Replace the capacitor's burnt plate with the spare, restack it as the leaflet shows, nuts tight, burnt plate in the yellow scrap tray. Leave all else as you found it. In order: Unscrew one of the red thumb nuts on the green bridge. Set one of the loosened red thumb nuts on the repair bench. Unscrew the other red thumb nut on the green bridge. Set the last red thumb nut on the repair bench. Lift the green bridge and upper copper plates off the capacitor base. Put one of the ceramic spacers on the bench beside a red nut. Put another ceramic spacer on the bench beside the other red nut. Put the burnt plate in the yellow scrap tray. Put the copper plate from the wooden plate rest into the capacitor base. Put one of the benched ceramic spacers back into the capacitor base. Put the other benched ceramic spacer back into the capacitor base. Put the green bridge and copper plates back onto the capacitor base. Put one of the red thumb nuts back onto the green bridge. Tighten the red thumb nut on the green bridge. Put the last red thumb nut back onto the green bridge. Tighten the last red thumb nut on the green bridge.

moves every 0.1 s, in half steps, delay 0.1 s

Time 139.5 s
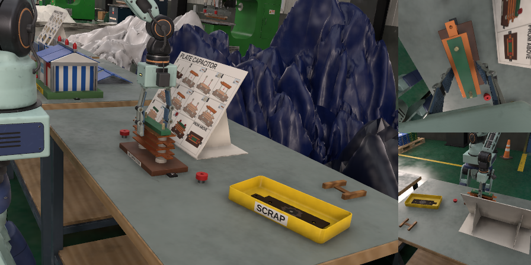C518 R472595551500600500588500548066e413466525

R488458519500464500500
R474450545500444500500
R461452569500434500500
R452458584500432500500
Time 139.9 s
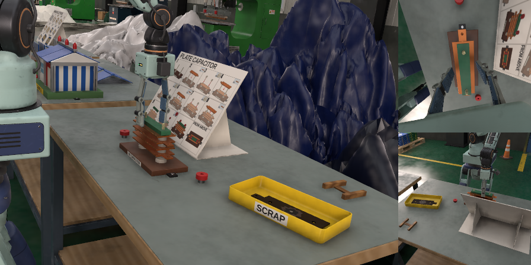C518 R468586558500600500568500573066e410461521

R446466593500428500500e479506507
R445476596500424500500
R445490596500414500500
R448510593500404500500
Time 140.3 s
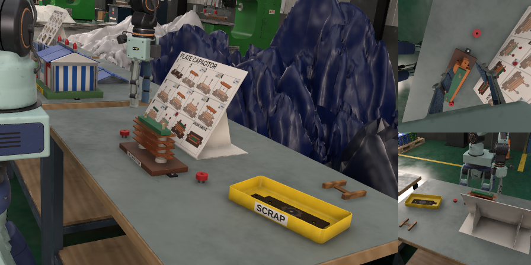C518 R457579578500600500518500598066e407463523

R454538583500396500500
R465568566500396500500
R474586547502402500500
R484596527502414501500
